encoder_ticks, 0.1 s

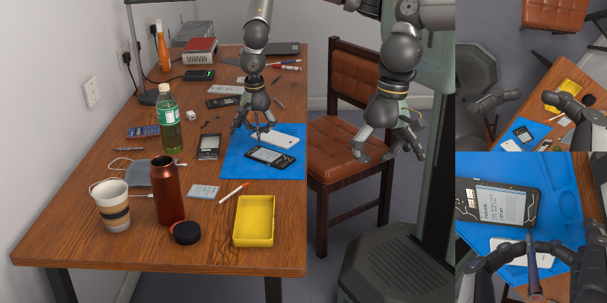R joints 113 38 -128 109 -65 11 -151, 497 -238 60, -3 -3 -100, 61 -79 0, 5, tips 0 -13 129, 23 81 144, 0 10 131, -23 81 144. L joints 137 55 -123 125 -77 15 -25, 473 287 217, 18 1 -98, 98 -2 18, 26, tips 0 23 129, 23 -102 129, 0 -21 131, -23 -102 129. Torso joints 629. Base. Camera 1066 995 770, -30 -81 -49, -92 39 -8
3337,2484,595,3284,1307,2174,326,5,0,-13,129,23,81,144,0,10,131,-23,81,144,3607,2675,646,3472,1172,2214,1759,26,0,23,129,23,-102,129,0,-21,131,-23,-102,129,629,0,0,2048

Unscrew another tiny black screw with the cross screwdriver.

3342,2477,584,3286,1316,2171,203,0,0,8,113,23,82,144,0,-23,97,-23,82,144,3606,2674,646,3471,1172,2214,1760,27,0,24,129,23,-102,129,0,-21,131,-23,-102,129,629,0,0,2048
